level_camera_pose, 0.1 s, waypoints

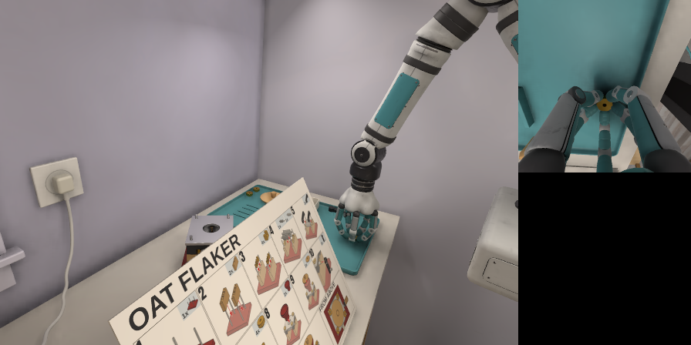R 295 457 719, 0 100 -1, 20 -1 -98, 21, tips 0 -17 147, 17 -5 146, 11 15 147, -11 16 146, -18 -6 146. Base. Camera 1259, 1 36 93, 100 -4 0
R574614430500600499520499402021t500500500i500500500m500500500r500500500l500500500 B500500500

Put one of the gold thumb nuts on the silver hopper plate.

R569604430500600499519499402007t500509495i491503495m492489493r507490494l512504494
